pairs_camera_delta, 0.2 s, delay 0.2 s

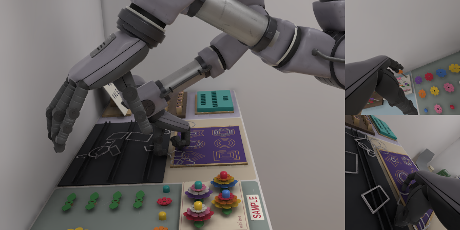R 3 104 1348, 7 95 30, 84 -22 49, 23, tips 15 20 108, 23 73 110, 5 43 74, -11 40 66, -27 37 59. L -94 23 678, 7 95 30, 97 -13 19, 96, tips 15 12 123, 26 -105 124, 5 -106 125, -16 -106 122, -40 -102 103. Base. Camera 500, -7 -95 -30

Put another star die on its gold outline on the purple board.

R: position x=+0 y=+2 z=+0 rotation rx=+0.0 ry=+0.0 rz=+0.1 grip=-7 thumb thumb_x=+0 thumb_y=+5 thumb_z=+0 index index_x=-1 index_y=-5 index_z=+0 middle middle_x=+0 middle_y=+0 middle_z=+0 ring ring_x=+0 ring_y=+0 ring_z=+0 little little_x=+0 little_y=+0 little_z=+0 | L: position x=+0 y=+0 z=+0
